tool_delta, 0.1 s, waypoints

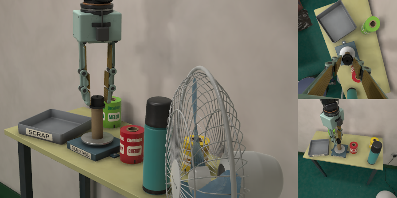R -135 420 1300, 0 100 0, 93 0 37, 47. Camera 590, 1 31 95, 100 -3 0

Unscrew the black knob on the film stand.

R500500501500500499483
